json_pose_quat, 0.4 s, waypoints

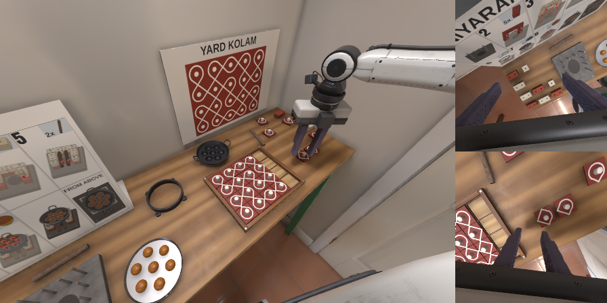R 455 -357 64, -1 1 -100, -27 -96 -1, 40. L 276 430 238, 0 0 -100, 0 -100 0, 128. Base. Head -16 45. Camera 148 -22 450, 68 -19 -71, -27 -96 0
{"right": {"position": [0.455, -0.357, 0.064], "rotation": [0.005, -0.991, 0.136, 0.003], "gripper": 0.040}, "left": {"position": [0.276, 0.430, 0.238], "rotation": [0.000, 1.000, 0.001, 0.001], "gripper": 0.128}, "base": [0.000, 0.000, 0.000], "head": [-0.278, 0.786]}

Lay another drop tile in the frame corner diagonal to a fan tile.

{"right": {"position": [0.552, -0.491, 0.053], "rotation": [0.002, -0.954, 0.301, 0.000]}}
